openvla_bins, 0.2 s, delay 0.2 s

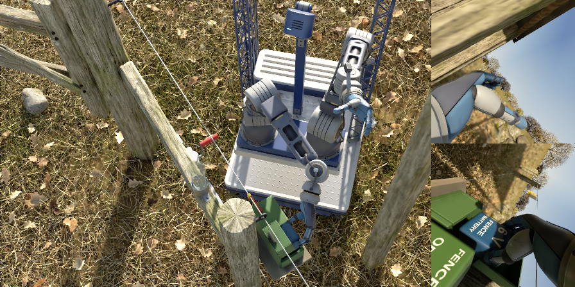R 246 291 1975, -74 63 24, 51 75 -42, 59, tips 13 5 105, 18 77 105, 4 77 105, -10 77 102. L 383 -70 1722, -58 45 -68, -80 -44 39, 81, tips 13 10 103, 18 -89 104, 3 -89 105, -11 -90 102. Camera 2888, -9 -45 -89

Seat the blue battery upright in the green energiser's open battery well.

129 134 138 128 128 128 141 128 128 128 128 128 128 128 128 128 128 128 128 128 128 128 128 128 128 255 128 128 128 128 128 128 128 128 128 128 128 128
